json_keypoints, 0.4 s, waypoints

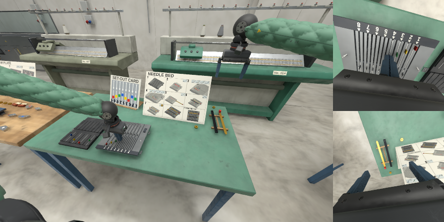R 803 -183 369, 0 0 -100, 0 100 0, 110. L 521 372 62, 5 0 -100, 1 100 0, 1. Base. Head 12 37. Camera 148 20 589, 78 16 -60, 20 -98 0
{"right": {"points": [803.0, -183.2, 489.3, 802.9, -248.5, 369.4, 802.9, -118.5, 369.1]}, "left": {"points": [515.9, 371.9, 181.5, 521.6, 382.2, 61.6, 521.4, 361.4, 61.6]}, "base": [0.0, 0.0, 0.000], "head": [0.202, 0.639]}

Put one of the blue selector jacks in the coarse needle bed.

{"right": {"points": [803.1, -183.4, 489.1, 803.0, -248.7, 369.3, 803.0, -118.7, 368.9]}, "left": {"points": [520.9, 371.4, 175.3, 522.7, 381.5, 55.3, 522.5, 361.5, 55.3]}}
